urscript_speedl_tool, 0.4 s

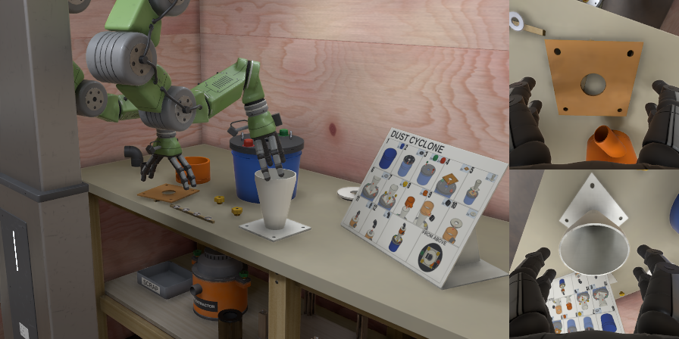R 54 419 1554, 30 95 -2, 8 0 100, 122, tips 18 -70 147, 18 69 147, -18 69 147, -18 -69 147. L -271 550 1843, 0 100 0, -85 0 53, 126, tips 18 86 139, 18 -86 139, -18 -86 139, -18 86 139. Base. Camera 594, 0 27 96, 100 0 0

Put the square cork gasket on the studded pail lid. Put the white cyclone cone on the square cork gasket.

speedl(in_tool([0.020, 0.000, 0.067, 0.01, -0.01, 0.00]), a=5) # right
rq_move(25) # right
set_thumb([0.000, 0.008, 0.000]) # right
set_index([0.000, -0.012, 0.003]) # right
set_middle([0.000, -0.010, 0.003]) # right
set_ring([0.000, 0.011, 0.003]) # right
speedl(in_tool([0.000, -0.002, 0.069, 0.00, 0.00, -0.01]), a=5) # left
rq_move(0) # left
set_thumb([0.000, -0.008, 0.005]) # left
set_index([0.000, 0.019, 0.009]) # left
set_middle([0.000, 0.018, 0.010]) # left
set_ring([0.000, -0.020, 0.009]) # left
set_base([0.000, 0.000, 0.000])
